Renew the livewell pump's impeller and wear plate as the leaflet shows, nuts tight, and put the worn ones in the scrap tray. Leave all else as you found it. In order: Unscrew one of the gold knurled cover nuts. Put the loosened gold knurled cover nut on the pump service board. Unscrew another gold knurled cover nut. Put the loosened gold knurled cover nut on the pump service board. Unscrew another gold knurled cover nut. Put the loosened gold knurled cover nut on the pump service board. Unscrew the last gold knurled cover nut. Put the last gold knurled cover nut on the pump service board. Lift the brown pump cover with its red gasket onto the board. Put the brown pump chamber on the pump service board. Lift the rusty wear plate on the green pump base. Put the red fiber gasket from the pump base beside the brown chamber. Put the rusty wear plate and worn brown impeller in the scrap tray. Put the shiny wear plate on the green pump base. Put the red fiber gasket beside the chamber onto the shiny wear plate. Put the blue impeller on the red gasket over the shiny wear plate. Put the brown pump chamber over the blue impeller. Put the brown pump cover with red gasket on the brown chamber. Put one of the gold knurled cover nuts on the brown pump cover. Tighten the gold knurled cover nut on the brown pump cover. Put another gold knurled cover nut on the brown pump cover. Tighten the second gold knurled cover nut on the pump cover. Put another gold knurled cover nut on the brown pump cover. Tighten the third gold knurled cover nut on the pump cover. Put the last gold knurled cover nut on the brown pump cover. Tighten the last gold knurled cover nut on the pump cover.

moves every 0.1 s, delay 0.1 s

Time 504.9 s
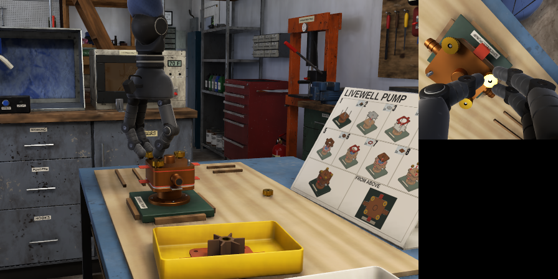C509 R468550512500600500426500567012t500482676i515516677m485517677e522417430

R497499500500547500500e504508499
R496499501500548500500
R497499501500548500500i500496499m500495498e506511498
R497499501500548500500
R497499501500546500500e505510499
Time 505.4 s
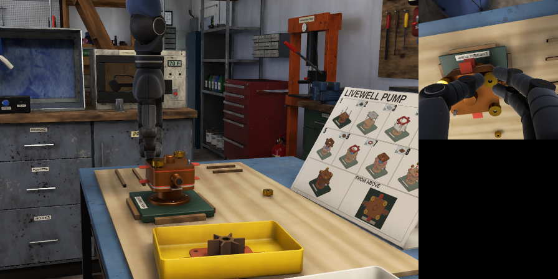C509 R467550512500600500507500600012t500482676i515516677m485517677e524422430

R498499501500531500500
R498499501500512500500
hold
hold
Rt500504498i500498499m500497499
R498499501500497500500t500501500i500499500m500499500
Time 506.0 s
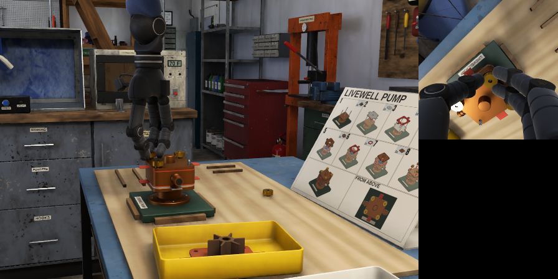C509 R467550512500600500542500591012t500482676i515516677m485517677e525423430

R499499500500480500500t500499500i500501500m500501500
R499499500500462500500t500497500i500503500m500503500e497493499
R499499500500453500500t500496500i500504500m500504500
R499499500500452500500t500495500i500505500m500506500e497492498
R499499500500452500500t500495500m500506500
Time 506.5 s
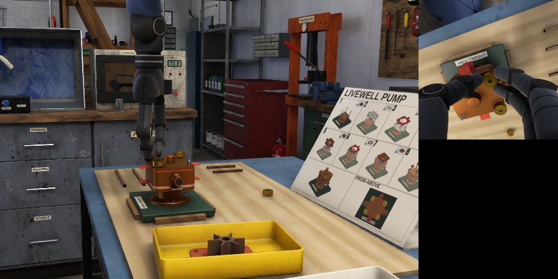C509 R467550512500600500487500599019t500478676i515520677m485520677e523420430

R500498501500452500500t500497500i500503500m500503500e496492500
R500499501500453500500
R499499501500453499500e496492500
R499499500500453499500i500501500
R499498501500452500500e495491500
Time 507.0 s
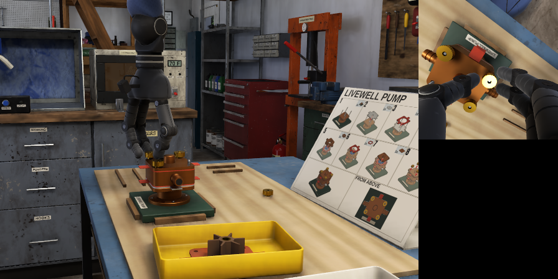C509 R467550512500600500414500551027t500475676i515523677m485525677e520415430

R499499501499452500500
R499499501499453500500
R499499502500453500500e495492501
R499499502500453500500
R499499501500452500500e494491501
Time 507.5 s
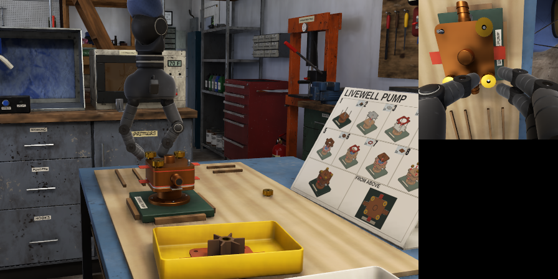C509 R468550513500600500407500464027t500475676i515524677m485524677e517409432

R498499501500452500500
R498498501500452500500
R498499501500452500500e494491502
R498499501500453500500
R497499501500453500500
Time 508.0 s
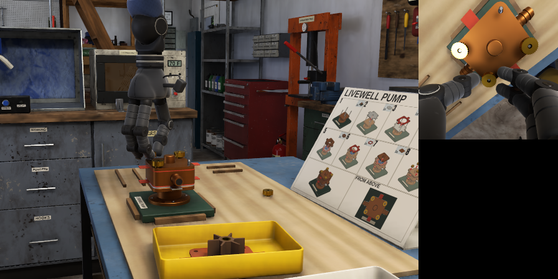C509 R467550513500600500471500404027t500475676i515524677m485525677e513404433

R498499500500453500500e493491501
R498499500500453500500
R498498501500452500500
R498498501500452500500e493491502
R498499500500452500500
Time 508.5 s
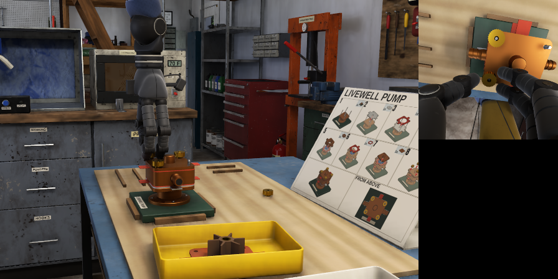C509 R467550513500600500557500418027t500475676i515524677m485525677e509399435

R498499500500452500500e492491502
R498499500500453500500
R498498500500452500500e492491502
R498499499500452500500
R499499499500452500500e492491502
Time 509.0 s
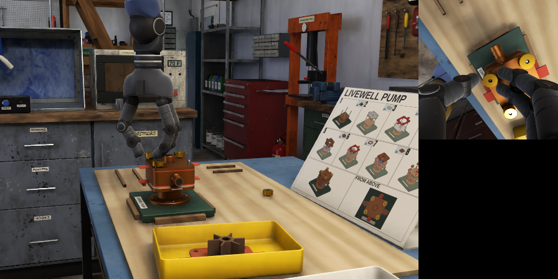C509 R466550513500600500600500495027t500475676i515524677m485525677e503393436

R499499500500453500500
R499499500500454500500
R499499500500469500500
R498498500500488500500
R498499500
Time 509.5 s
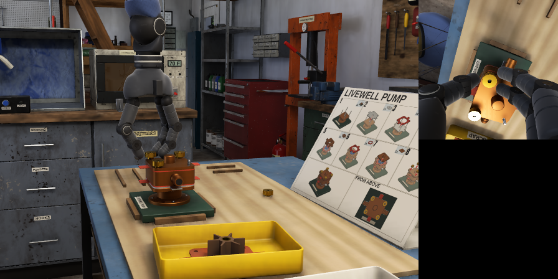C509 R466550512500600500578500563027t500475676i515524677m485525677e500390437

hold
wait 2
Rt500505500i500495500m500495500
Ri500491500m500491500
Ri500496500m500496500
Rt500505500i500496500m500496500
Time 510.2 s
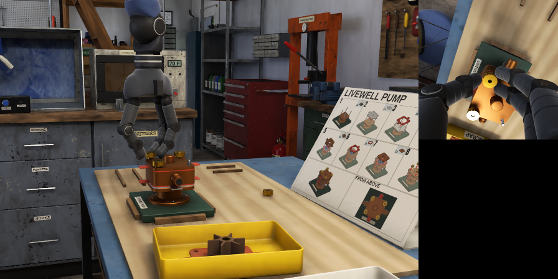C509 R466550512500600500578500563017t500479676i515518678m485519678e500390437

Rt500501500i500501500m500499500
R499499500500503500500t500503499i500498500m500497500e499499501
R499499501500520500500t500502499m500498499
R498499501500538500500t500503499i500497500m500497499
R499499501500546500500t500504499i500497499m500497499
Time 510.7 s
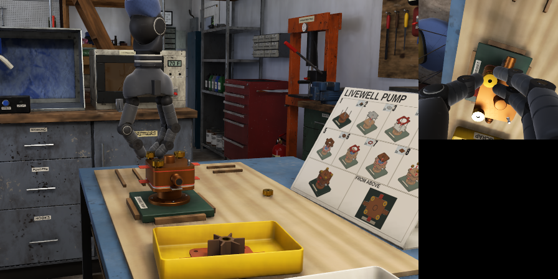C509 R466550512499600500593500537014t500481676i515517678m485519678e502391437

R500499501500548500500m500495499e509510497
R499499501500547500500t500505498
R499499501500547499500t500506498i500498499
R499499501500548499500t500507497i500497499m500495498e510512498
R499499501500548500500i500496499
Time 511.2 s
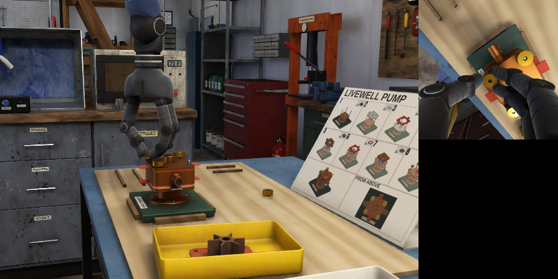C509 R467550513500600500587500450012t500481676i515516677m485517678e507397435

R499499500500547500500e509511497
R500499500500548500500
R499499500500548500500t500507498e509511497
R499499500500548500500
R499499500500548500500e508510497
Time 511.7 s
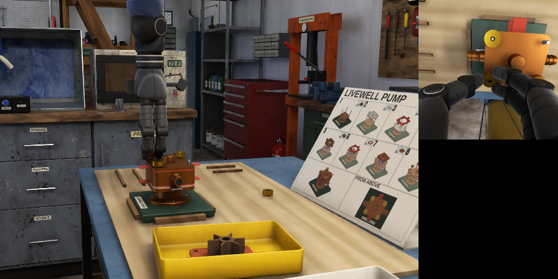C509 R467550513500600500514500401012t500481676i515515677m485517677e512402433

R499499499500548500500
R499499499500547500500
R499499499500547500500e508511498
R498499499500548500500
R498499499500548500500
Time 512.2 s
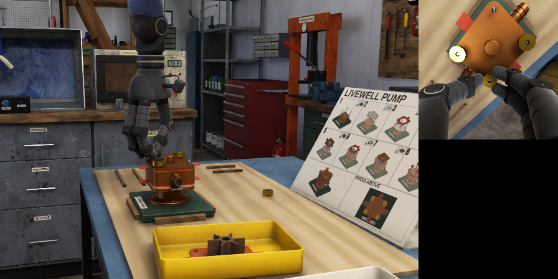C509 R468550513500600501431500428012t500481676i515515677m485516677e516408432

R498499499499548500500e506511499
R498499499499548500500
R498499499500547500500e506510498
R498499499500547500500
R497499499500548500500
